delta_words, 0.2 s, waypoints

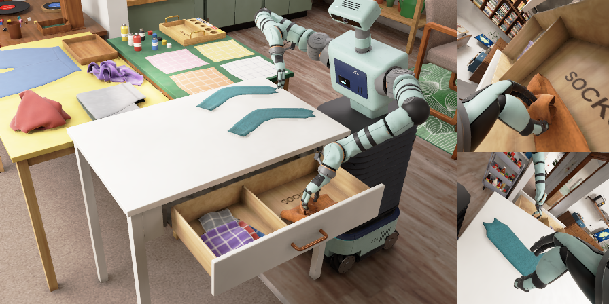R 233 894 1902, 0 100 0, 7 0 -100, 56, tips 13 5 105, 18 73 105, 3 74 105. L 314 1109 1367, 0 100 0, 72 0 69, 41, tips 13 -13 104, 18 -66 105, 3 -67 105. Base. Camera 1853, 1 55 84, 100 -2 0

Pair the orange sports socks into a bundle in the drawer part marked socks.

R right 0 tipaway 0 open 1t500500500i500501501m500500500 L right 1 away 1 close 1t500500500i500500500m500500501 B500500500
